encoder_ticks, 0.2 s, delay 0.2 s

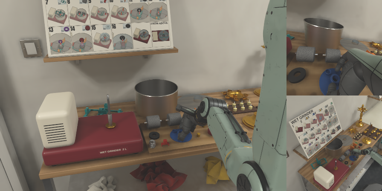R joints 61 -13 105 12 -49 17, 359 -346 22, 38 8 -92, 27 -96 3, 23, tips 22 27 129, 23 86 131, 8 52 89, -13 48 80. Torso joints 789. Base. Camera 115 381 562, 45 -78 -43, -87 -49 -3
2738,1902,3241,2184,1487,2238,23,22,27,129,23,86,131,8,52,89,-13,48,80,789,0,0,2048

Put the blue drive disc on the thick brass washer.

2739,1901,3241,2184,1488,2237,15,22,32,129,24,78,131,8,52,89,-13,48,80,789,0,0,2048
